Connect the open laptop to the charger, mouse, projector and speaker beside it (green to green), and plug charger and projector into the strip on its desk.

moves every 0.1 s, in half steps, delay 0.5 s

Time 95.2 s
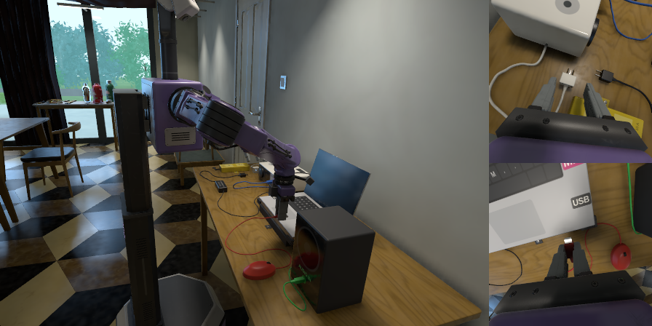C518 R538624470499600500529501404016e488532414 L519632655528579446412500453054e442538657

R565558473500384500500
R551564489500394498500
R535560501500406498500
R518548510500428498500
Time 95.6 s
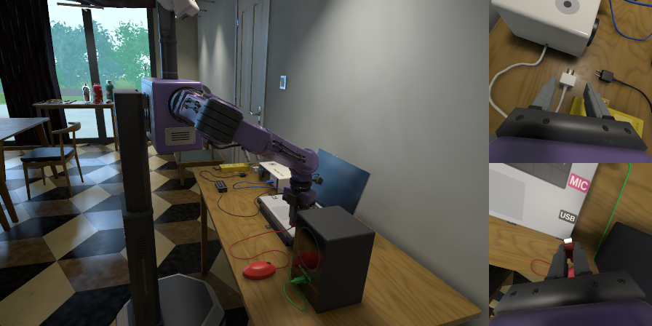C518 R551625456499600500584501445016e490533414 L519632655528579446412500453054e442538657

R506534513500450498500
R498520512500472500500
R497510510
hold
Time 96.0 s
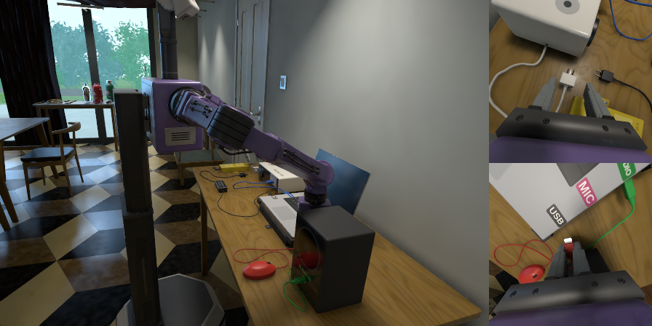C518 R560633452499600500600501501016e497537418 L519632655528579446412500453054e442538657

R499500504
hold
hold
hold
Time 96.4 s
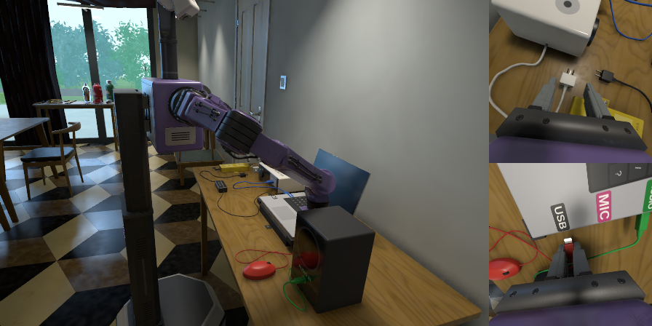C518 R562639453500600500596500527016e499539419 L519632655528579446412500453054e442538657

hold
hold
R500498502
R499498504500498500500
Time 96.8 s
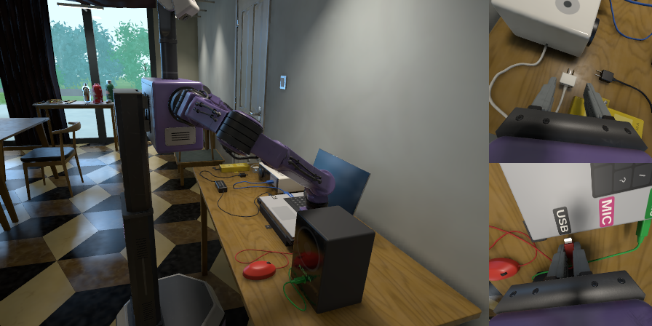C518 R561639454500600500596500529016e500539420 L519632655528579446412500453054e442538657

R497498508
R496498513
R496500515
R496500515
R494500515
R494500515
R492498517
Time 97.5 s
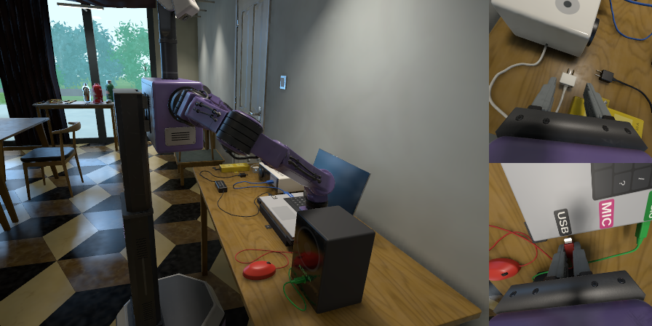C518 R561639455500600500595500530016e500539420 L519632655528579446412500453054e442538657

R493498521
R493498523
R492498525
R490498530
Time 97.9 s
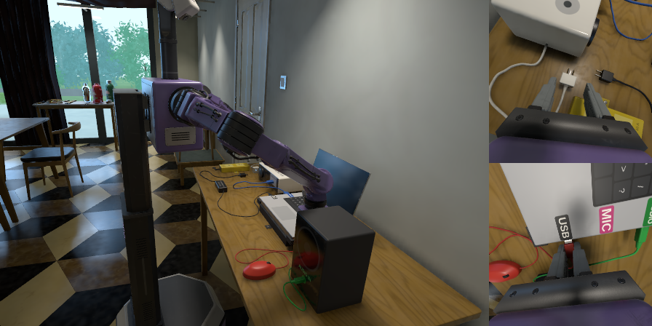C518 R561639457500600499595500530016e500539420 L519632655528579446412500453054e443538657

R491498534 L497502505
R491498536
R489500538
R489498538
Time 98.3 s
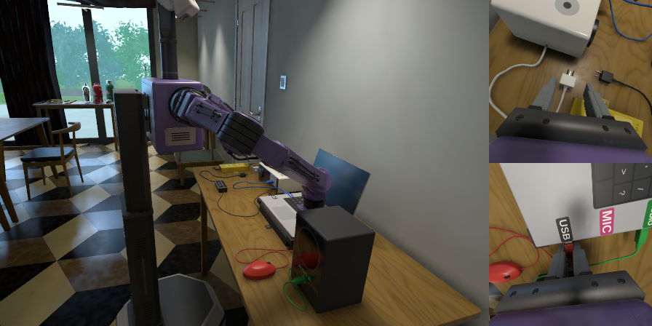C518 R560639457500600498596500529016e500539420 L520632655528579446412500453054e443538657

R490498540 L499502506
R499498506502500500500 B500500500
L499504506
hold
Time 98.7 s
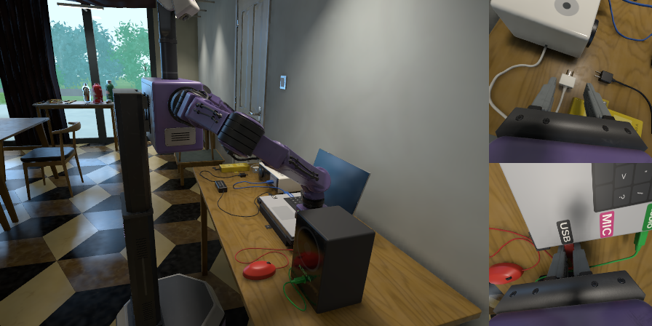C518 R560639459500600498596500529016e500540420 L519632655528579446412500453054e442538657

hold
hold
hold
R502498502504498501500
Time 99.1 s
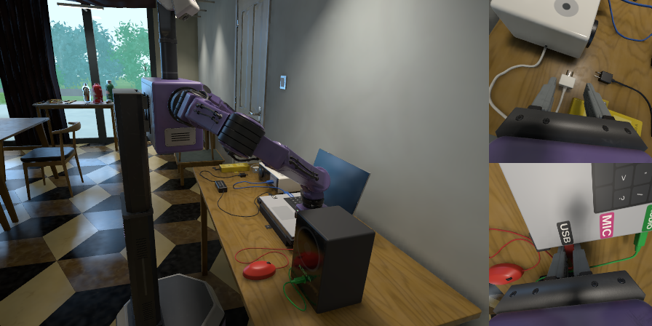C518 R560639459501600498596500529016e500540420 L520632654528580446412500453054e443538657

R504498497 L500502502
hold
R503498495502500500500
hold
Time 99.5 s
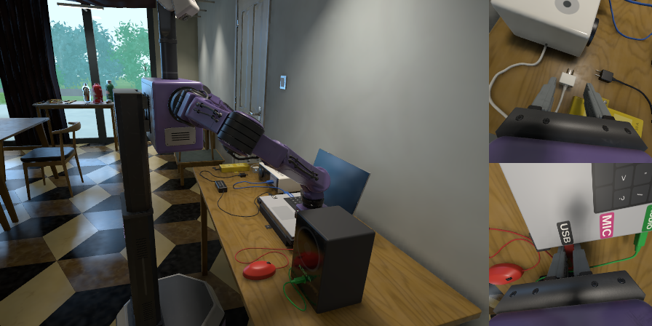C518 R560639459501600498596500529016e500539420 L519632655528579446412500453054e442538657

hold
R503498495
R504498497 L498500500
L500502500
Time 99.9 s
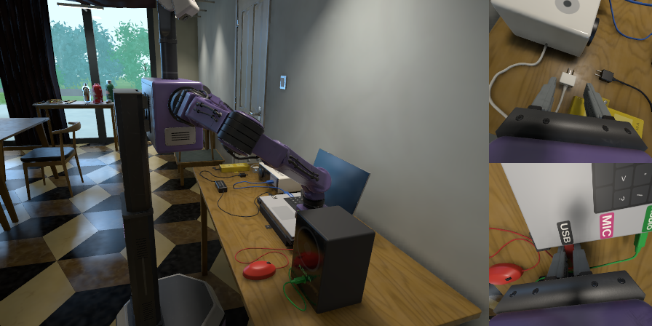C518 R560639459500600499595500530016e500539420 L519632655528579446412500453054e442538657

L503512493
L508526487
L511548478
R503498495 L512562474500500498500
L511562478
L508548485500500498492
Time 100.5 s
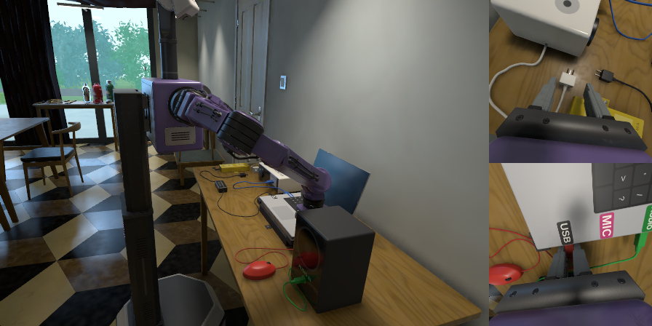C518 R560639459500600500595500530016e500539420 L519633655528579446412500453054e443539657

L505530493
hold
hold
R503498495500500498513 L500502498500500500496
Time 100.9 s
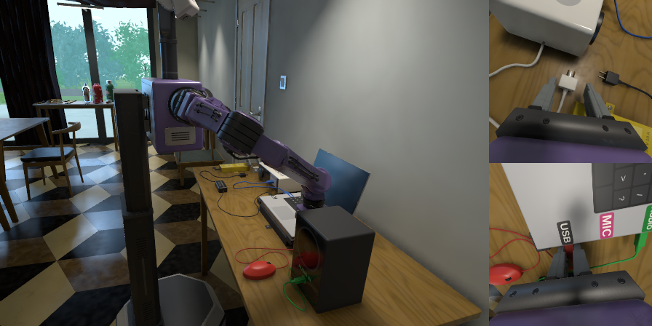C518 R560639459500600500595500530016e500539420 L521641652528579446412500453054e446544654

hold
R502500498500500500500
R500500500
L500500502500500500460
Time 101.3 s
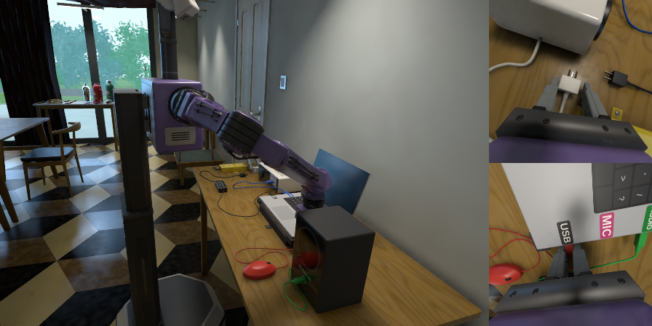C518 R560639459500600500595500530016e500539420 L522644651529579446412500453046e447547653

L500500502500500500460
R500498500 L500498502500500500490
R500490500 L497488505500500500490
R500478500500500500503 L495474509502500500490
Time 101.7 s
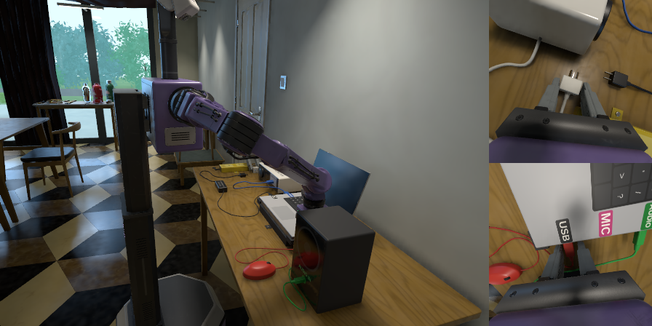C518 R560639458500600500595500530029e500539420 L522644651529579446412500453042e447548653

R500456502500500498500 L490448516506504497500
R499434504499500494508 L486428518515512494500
R500408514498500484500 L482422515533528487500
R501386524496500474507 L479426507551542478500
R505366536497500462500 L472442504569558472500e458390518
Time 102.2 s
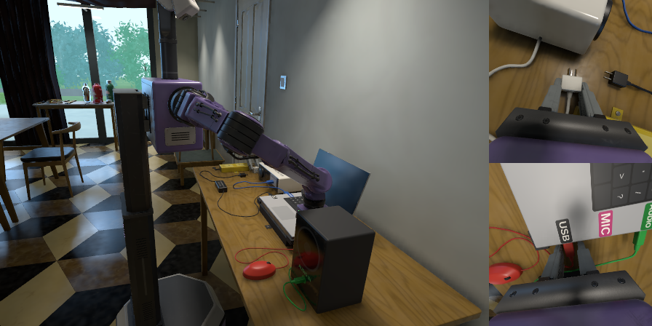C518 R560638458500600500595500530029e500539420 L522644651529579446412500453035e447547653

R506356542495500454500 L464458505578566467500
R505352546495500448500 L457472508586572465500
R505358546495500450500 L453482513588574463500
R503384538496500458500 L453488513586574465500
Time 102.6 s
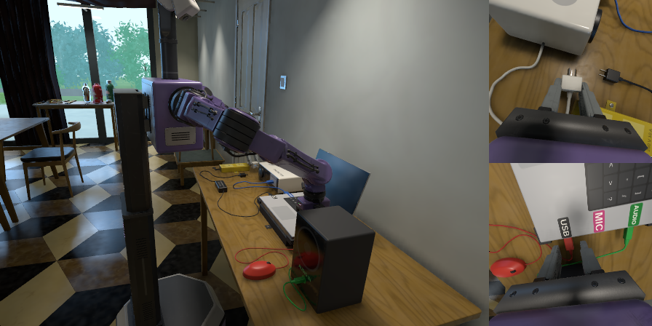C518 R560631459503600500595498530038e497537418 L520636654528582449410505458035e444538656

R504414528498500470500 L453490513582572466500
R503448518497500480500 L453490513580572466500e640392347
R503474508499500490500e496490499 L452486517582572464500e667430310
L453480521586572463500e657482314
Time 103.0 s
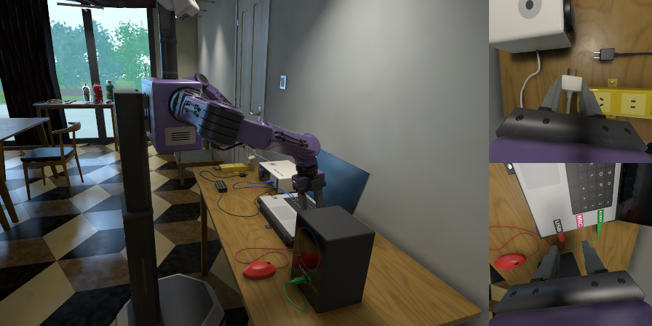C518 R561610465524597497593478530045e487532413 L515628655530592474405529494035e438522659

L455476525589572461500e628530350
L463484524586566463500
L470498516578558467500
L479512511559544473500
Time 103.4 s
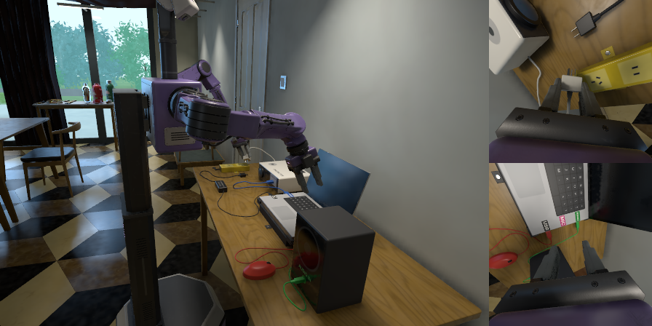C518 R561594470543590495587461531045e482531411 L507628656544590504422536550035e453501640

L488520504540530480500
L496520501523518489500
L500514500
L500510500
